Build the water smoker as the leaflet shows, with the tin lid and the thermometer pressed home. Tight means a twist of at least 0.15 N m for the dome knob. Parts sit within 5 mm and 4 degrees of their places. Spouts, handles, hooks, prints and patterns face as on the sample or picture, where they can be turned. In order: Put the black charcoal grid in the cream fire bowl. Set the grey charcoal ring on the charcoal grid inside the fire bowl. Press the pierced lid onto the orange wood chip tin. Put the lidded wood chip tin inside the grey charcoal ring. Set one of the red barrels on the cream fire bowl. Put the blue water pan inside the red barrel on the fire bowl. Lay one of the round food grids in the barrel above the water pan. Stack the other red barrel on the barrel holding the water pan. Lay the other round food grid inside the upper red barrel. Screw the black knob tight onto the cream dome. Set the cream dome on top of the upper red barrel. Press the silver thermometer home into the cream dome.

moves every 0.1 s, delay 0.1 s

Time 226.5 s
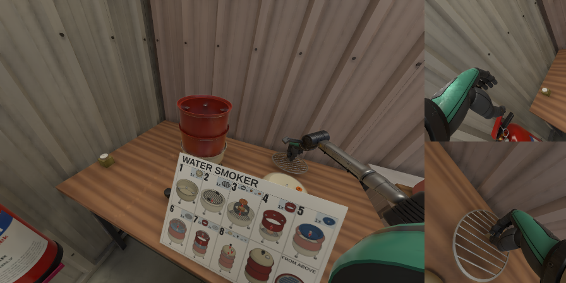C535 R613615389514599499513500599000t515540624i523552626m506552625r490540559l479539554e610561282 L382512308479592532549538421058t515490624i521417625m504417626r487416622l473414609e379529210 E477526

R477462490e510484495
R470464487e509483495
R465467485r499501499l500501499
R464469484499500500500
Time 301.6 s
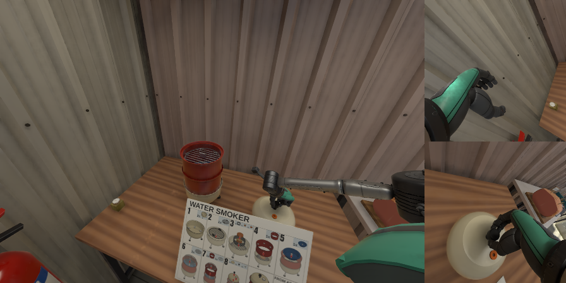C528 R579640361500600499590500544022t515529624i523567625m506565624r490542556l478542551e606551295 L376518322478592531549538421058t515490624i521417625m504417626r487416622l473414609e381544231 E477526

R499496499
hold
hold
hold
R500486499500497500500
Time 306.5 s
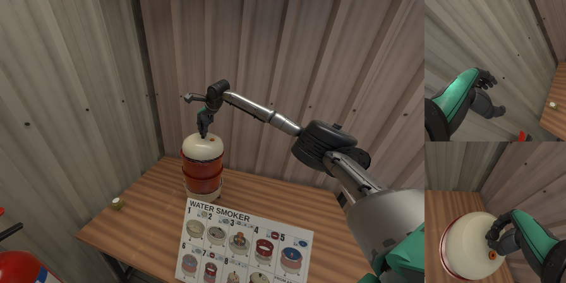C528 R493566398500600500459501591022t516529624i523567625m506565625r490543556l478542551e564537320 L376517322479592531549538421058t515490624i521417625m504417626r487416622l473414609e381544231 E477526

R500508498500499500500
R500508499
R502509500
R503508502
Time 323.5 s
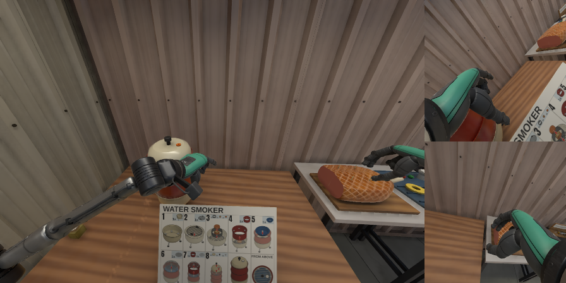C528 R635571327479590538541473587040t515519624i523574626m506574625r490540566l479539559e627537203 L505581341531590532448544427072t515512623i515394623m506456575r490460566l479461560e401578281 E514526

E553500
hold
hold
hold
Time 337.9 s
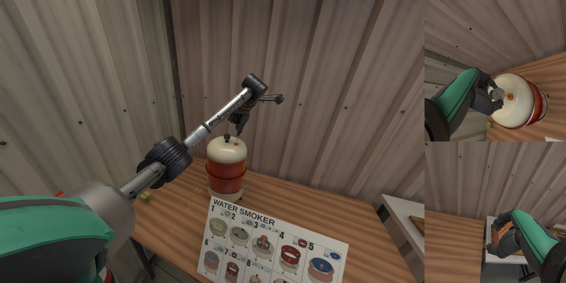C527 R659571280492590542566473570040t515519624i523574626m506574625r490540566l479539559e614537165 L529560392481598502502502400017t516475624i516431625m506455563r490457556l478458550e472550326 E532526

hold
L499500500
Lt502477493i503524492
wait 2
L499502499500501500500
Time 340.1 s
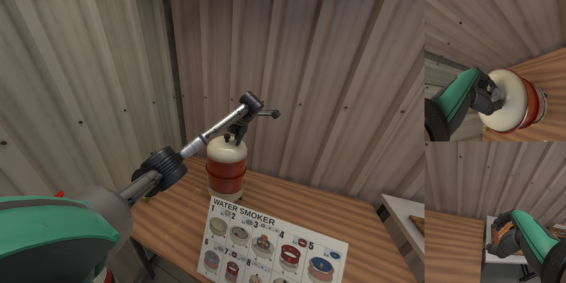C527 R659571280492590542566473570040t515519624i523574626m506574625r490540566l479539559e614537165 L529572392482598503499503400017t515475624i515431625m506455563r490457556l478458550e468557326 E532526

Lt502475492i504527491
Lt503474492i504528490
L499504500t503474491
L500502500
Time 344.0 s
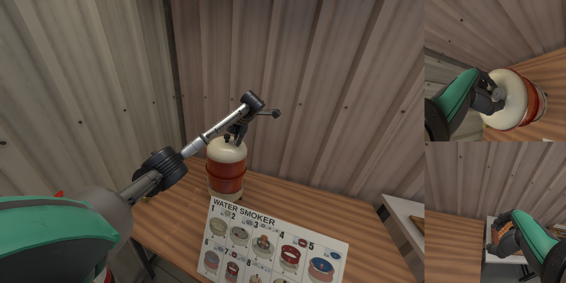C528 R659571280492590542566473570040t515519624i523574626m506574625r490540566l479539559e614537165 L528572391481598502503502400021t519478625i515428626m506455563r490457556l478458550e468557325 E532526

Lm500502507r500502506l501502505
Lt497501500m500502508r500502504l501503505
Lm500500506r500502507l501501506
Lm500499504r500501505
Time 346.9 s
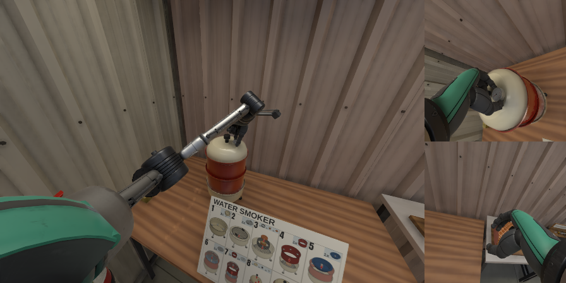C528 R659571280492590542566473570040t515519624i523574626m506574625r490540566l479539559e614537165 L528572391481598502503502400017t515476624i515432625m507456564r490459557l478459552e468557325 E532526

L500499499500506500500
L499499500500507500500r500499499l500499499
L499499500500508500500
L500499499501507500500
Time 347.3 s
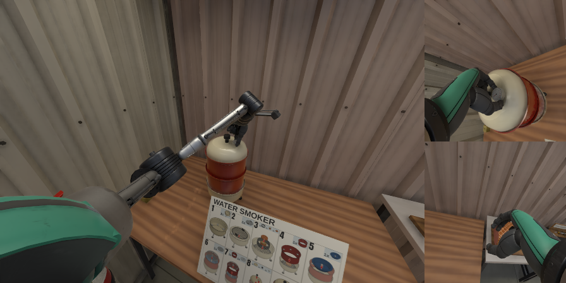C528 R659571280492590542566473570040t515519624i523574626m506574625r490540566l479539559e614537164 L528572391481598503496502400018t516476624i515431625m507455563r490458557l478459551e467558325 E532526

L500499499501505500500
L500499500500503500500
Lt500491498i502509498r500499500
Lt500497500i501503500r500499500
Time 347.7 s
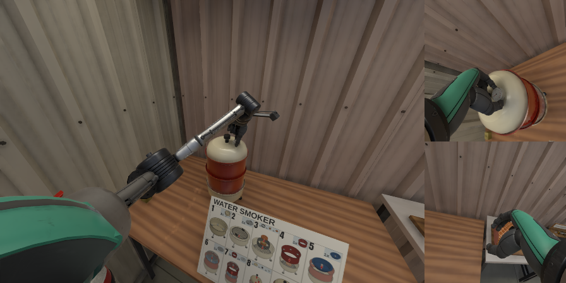C528 R659571280492590542566473570040t515519624i523574626m506574625r490540566l479539559e614537164 L528572391481598505488502401018t516476624i515431625m507455563r490458556l478458551e465558325 E532526

Lt500501500i500499500r500501500
Lt500501500i499499500r500501500
Lt500502500i499498500
Lt500502500i500498500
Lt500505500i500496500m500500502r500500501l500501501
Lt500504500m500501506r500501502l501503503
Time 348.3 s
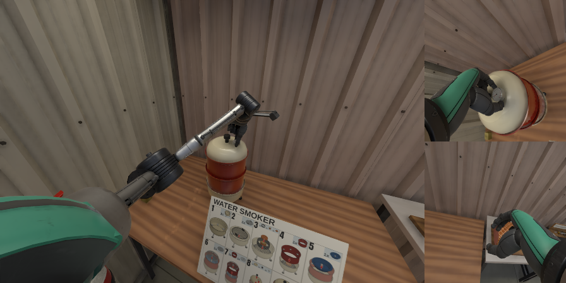C528 R659571280492590542566473570040t515519624i523574626m506574625r490540566l479539559e614537165 L528572391481598505488502401022t516479625i514429625m507455563r490458556l478458551e465558326 E532526

Lm500500506r500501506l500501504
Li501499500m500500506r500501505l501502504
Lm500500505l501501506
Lm500501504r500500502l501501504
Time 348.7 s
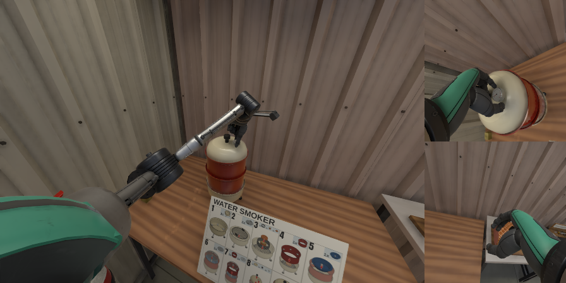C528 R659571280492590542566473570040t515519624i523574626m506574625r490540566l479539559e614537165 L528572391481598505488502401027t516482625i514425625m507456569r490459561l478460555e465558326 E532526

Lt499500500m500501503r500500502
Lr500500502l500500501
Lr500500502l500500501
Lr500500502
Lt500499500
hold
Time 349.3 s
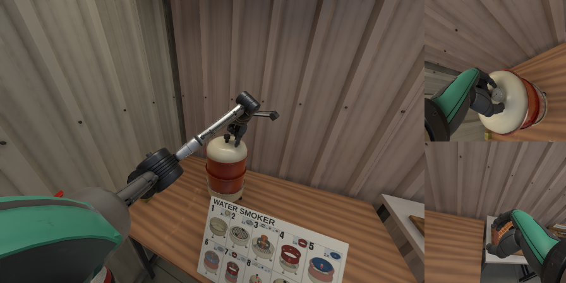C528 R659571280492590542566473570040t515519624i523574626m506574625r490540566l479539559e614537165 L528572391481598505488502401026t515482625i515425625m507457574r490459565l479461559e465558326 E532526

L499496500
L499491500
L500487500
L500485498
L499479493502500499500
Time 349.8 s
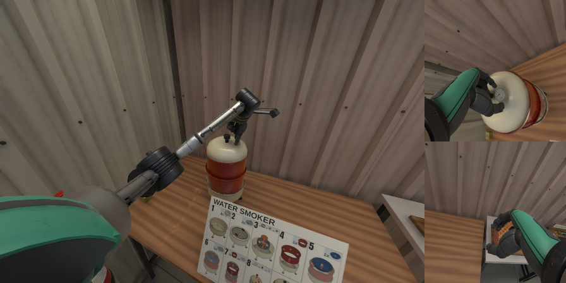C528 R659571280492590542566473570040t515519624i523574626m506574625r490540566l479539559e614537165 L528568391481598505488502401026t515482625i515425625m507457574r490459566l479461559e466556326 E532526

L497475485505500499500t500502500i500497500
L494478471510500499500t500508500i500492500e482504501
L492485459513500498500t500513500i500487500e475511499
L491490455514500498500t500512500i500489500
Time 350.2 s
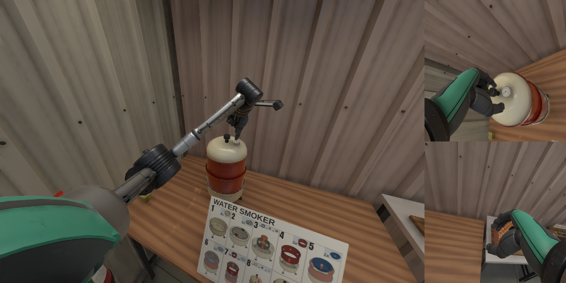C528 R659571280492590542566473570040t515519624i523574626m506574625r490540566l479539559e614537164 L527560384483598513488511401030t515484625i515422625m507457574r490459566l479461559e462556326 E532526

L492493458513500498500
L494497467510500498500
L496498476507500499500
L498499487
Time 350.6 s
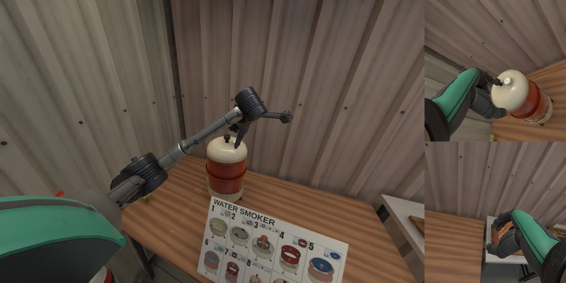C527 R659571280492590542566473570040t515519624i523574626m506574625r490540566l479539559e614537165 L524556368487594532488530405047t515496625i515411625m507457574r490459566l479461559e453562325 E532526

hold
hold
L500500500500500500500
hold
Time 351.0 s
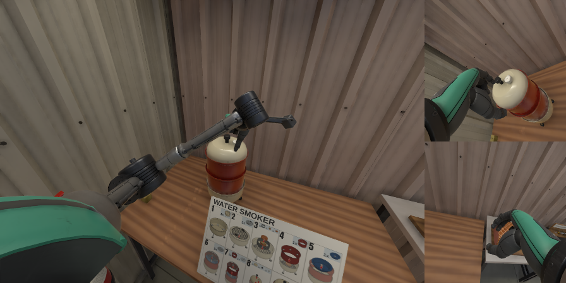C527 R659572280492590542566473570040t515519624i523574626m506574625r490540566l479539559e614537165 L523556365487593534488533406047t515496625i515411625m507457574r490459566l479461559e452563325 E532526

hold
hold
hold
hold
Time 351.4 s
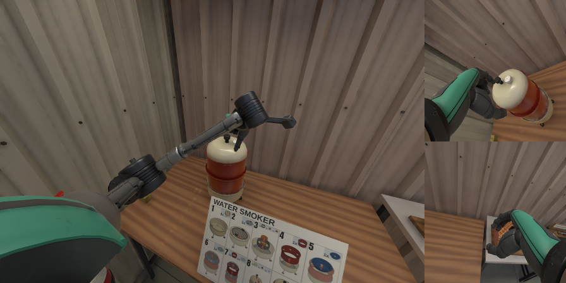C527 R659571280492590542566473570040t515519624i523574626m506574625r490540566l479539559e614537165 L523556365487593535488533406047t515496625i515411625m507457574r490459566l479461559e452563325 E532526

hold
hold
hold
hold
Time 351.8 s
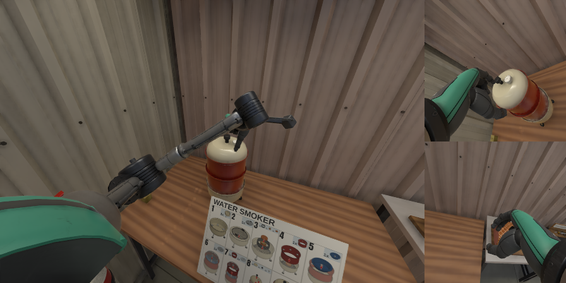C527 R659571280492590542566473570040t515519624i523574626m506574625r490540566l479539559e614537165 L523556365487593535488533406047t515496625i515411625m507457574r490459566l479461559e452563325 E532526

done
